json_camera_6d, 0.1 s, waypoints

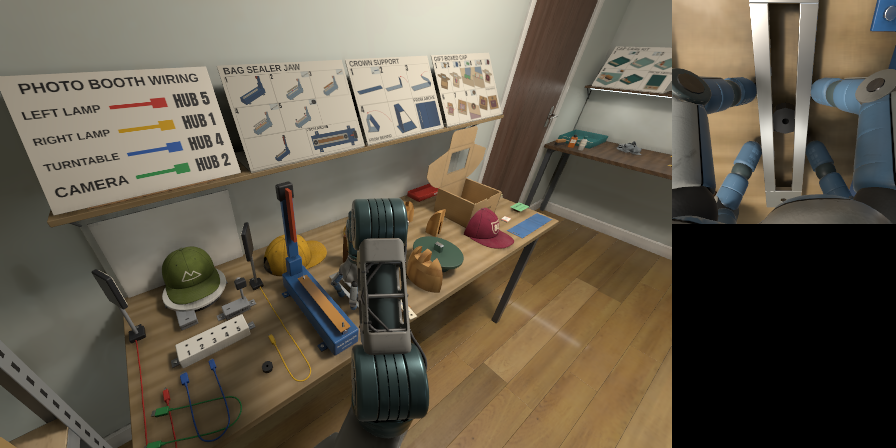R 65 238 962, 0 83 55, -98 -10 15, 71, tips 0 -46 156, 45 0 157, 0 45 157, -45 0 157. Base. Head -52 33. Camera 751, 0 -84 -55
{"arm": {"position": [0.065, 0.238, 0.962], "rotation": [-0.182, 0.542, -0.820, -0.983, -0.104, 0.150], "gripper": 0.071, "thumb": [0.000, -0.046, 0.156], "index": [0.045, 0.000, 0.157], "middle": [0.000, 0.045, 0.157], "ring": [-0.045, 0.000, 0.157]}, "base": [0.000, 0.000, 0.000], "head": [-0.911, 0.580]}

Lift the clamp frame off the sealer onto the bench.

{"arm": {"position": [0.065, 0.237, 0.962], "rotation": [-0.174, 0.539, -0.824, -0.985, -0.095, 0.145], "gripper": 0.077, "thumb": [0.000, -0.049, 0.157], "index": [0.049, 0.000, 0.158], "middle": [0.000, 0.048, 0.157], "ring": [-0.047, 0.000, 0.157]}, "base": [0.000, 0.000, -0.001], "head": [-0.911, 0.583]}
